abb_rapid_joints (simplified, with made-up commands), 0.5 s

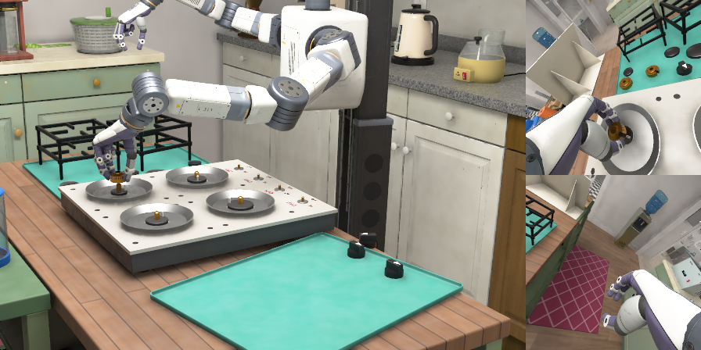R joints 96 77 -72 107 80 -80 29, 531 -399 268, 0 -1 -100, 100 1 0, 31, tips 15 24 124, 24 69 126, 6 69 125, -10 40 66, -21 39 60. L joints 69 48 -46 48 90 -77 -54, 673 449 104, 1 0 -100, -71 70 0, 28, tips 15 -23 124, 23 -66 126, 6 -66 125, -10 -42 56, -22 -42 51. Torso joints 643. Base. Camera 835 2141 628, -27 -92 -30, -96 28 1
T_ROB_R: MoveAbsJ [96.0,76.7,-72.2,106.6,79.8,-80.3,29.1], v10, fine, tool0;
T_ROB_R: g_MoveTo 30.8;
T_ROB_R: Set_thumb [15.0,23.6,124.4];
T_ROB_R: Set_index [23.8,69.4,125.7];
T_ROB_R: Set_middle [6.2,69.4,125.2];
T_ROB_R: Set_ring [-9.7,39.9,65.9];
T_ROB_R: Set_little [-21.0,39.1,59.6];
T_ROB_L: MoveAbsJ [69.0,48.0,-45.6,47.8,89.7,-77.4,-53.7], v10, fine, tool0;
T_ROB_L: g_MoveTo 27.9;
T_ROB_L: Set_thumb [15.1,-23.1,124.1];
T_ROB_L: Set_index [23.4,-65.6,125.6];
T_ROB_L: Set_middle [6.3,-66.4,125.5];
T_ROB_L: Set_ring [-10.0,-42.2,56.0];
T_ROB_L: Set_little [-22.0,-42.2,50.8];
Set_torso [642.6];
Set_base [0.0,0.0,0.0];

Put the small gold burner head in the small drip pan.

T_ROB_R: g_MoveTo 31.0;
T_ROB_R: Set_thumb [15.2,23.5,124.6];
T_ROB_R: Set_index [23.8,69.6,125.7];
T_ROB_R: Set_middle [6.5,69.3,125.4];
T_ROB_R: Set_ring [-9.8,39.9,65.4];
T_ROB_R: Set_little [-20.7,39.2,59.7];
T_ROB_L: MoveAbsJ [67.7,47.9,-45.3,47.7,89.9,-76.2,-54.6], v30, fine, tool0;
T_ROB_L: g_MoveTo 12.8;
T_ROB_L: Set_thumb [16.0,-36.7,121.1];
T_ROB_L: Set_index [22.8,-58.9,123.5];
T_ROB_L: Set_middle [5.6,-58.7,122.3];
T_ROB_L: Set_ring [-10.4,-41.7,56.7];
T_ROB_L: Set_little [-21.6,-42.2,50.7];
Set_base [-0.1,0.2,0.0];
